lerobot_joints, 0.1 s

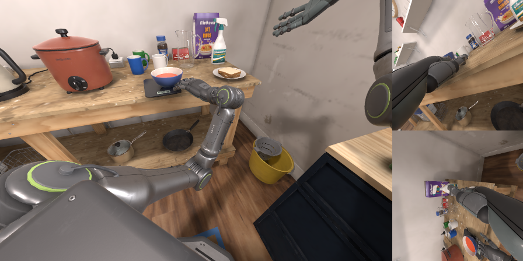R joints 97 15 42 65 -76 101, 854 74 337, 0 100 7, 71 5 -70, 41, tips 81 105 103, 39 158 129, 7 170 134, -26 160 129, -54 130 116. L joints 45 -7 114 -79 -102 24, 642 329 -19, 22 57 -79, -30 -74 -61, 27, tips 82 -104 103, 37 -145 136, 7 -154 145, -24 -146 138, -52 -123 119. Torso joints 447. Camera 131 39 303, 66 35 -67, 47 -89 0
{"right_j1.pos": 96.6, "right_j2.pos": 15.2, "right_j3.pos": 41.8, "right_j4.pos": 64.8, "right_j5.pos": -76.4, "right_j6.pos": 100.8, "right_grip.pos": 36, "right_thumb_x.pos": 81.2, "right_thumb_y.pos": 104.7, "right_thumb_z.pos": 103.1, "right_index_x.pos": 38.6, "right_index_y.pos": 157.8, "right_index_z.pos": 128.6, "right_middle_x.pos": 6.7, "right_middle_y.pos": 170.1, "right_middle_z.pos": 134.4, "right_ring_x.pos": -25.8, "right_ring_y.pos": 160.0, "right_ring_z.pos": 128.5, "right_little_x.pos": -54.4, "right_little_y.pos": 129.7, "right_little_z.pos": 116.3, "left_j1.pos": 45.4, "left_j2.pos": -6.7, "left_j3.pos": 113.9, "left_j4.pos": -79.3, "left_j5.pos": -102.1, "left_j6.pos": 23.6, "left_grip.pos": 24, "left_thumb_x.pos": 81.9, "left_thumb_y.pos": -104.5, "left_thumb_z.pos": 103.0, "left_index_x.pos": 37.1, "left_index_y.pos": -145.0, "left_index_z.pos": 136.2, "left_middle_x.pos": 7.3, "left_middle_y.pos": -153.9, "left_middle_z.pos": 144.5, "left_ring_x.pos": -23.8, "left_ring_y.pos": -146.0, "left_ring_z.pos": 137.7, "left_little_x.pos": -52.1, "left_little_y.pos": -123.1, "left_little_z.pos": 119.1, "t1.pos": 447.3}

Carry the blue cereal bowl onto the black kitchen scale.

{"right_j1.pos": 96.6, "right_j2.pos": 15.2, "right_j3.pos": 41.8, "right_j4.pos": 64.8, "right_j5.pos": -76.4, "right_j6.pos": 100.8, "right_grip.pos": 37, "right_thumb_x.pos": 81.4, "right_thumb_y.pos": 104.5, "right_thumb_z.pos": 103.2, "right_index_x.pos": 39.0, "right_index_y.pos": 161.3, "right_index_z.pos": 124.4, "right_middle_x.pos": 6.2, "right_middle_y.pos": 170.0, "right_middle_z.pos": 134.4, "right_ring_x.pos": -25.7, "right_ring_y.pos": 160.0, "right_ring_z.pos": 128.6, "right_little_x.pos": -55.5, "right_little_y.pos": 133.7, "right_little_z.pos": 112.5, "left_j1.pos": 45.3, "left_j2.pos": -6.2, "left_j3.pos": 114.0, "left_j4.pos": -78.9, "left_j5.pos": -102.3, "left_j6.pos": 23.6, "left_grip.pos": 24, "left_thumb_x.pos": 82.1, "left_thumb_y.pos": -104.4, "left_thumb_z.pos": 103.0, "left_index_x.pos": 37.1, "left_index_y.pos": -144.7, "left_index_z.pos": 136.3, "left_middle_x.pos": 6.3, "left_middle_y.pos": -155.9, "left_middle_z.pos": 143.5, "left_ring_x.pos": -23.7, "left_ring_y.pos": -146.1, "left_ring_z.pos": 137.7, "left_little_x.pos": -52.1, "left_little_y.pos": -123.2, "left_little_z.pos": 119.1, "t1.pos": 447.3}
